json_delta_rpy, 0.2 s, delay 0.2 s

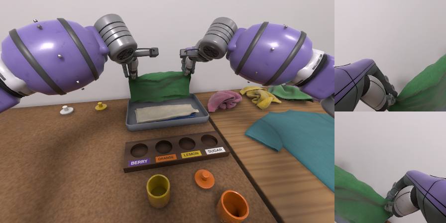R 720 -201 176, 37 -1 -93, 93 -2 37, 0, tips 17 47 123, 22 59 125, 6 54 125, -13 52 122. L 724 6 182, 38 -1 -93, -93 2 -38, 0, tips 13 -39 123, 22 -47 125, 4 -49 123, -13 -47 121. Base. Head -12 35. Camera 213 -18 365, 80 -16 -58, -20 -98 0

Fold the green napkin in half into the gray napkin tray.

{"right": {"position": {"x": 12.3, "y": -3.3, "z": -5.0}, "rotation": {"roll": -0.5, "pitch": -2.0, "yaw": 0.1}}, "left": {"position": {"x": 12.4, "y": -2.7, "z": -2.3}, "rotation": {"roll": 0.1, "pitch": -1.8, "yaw": 0.0}}}
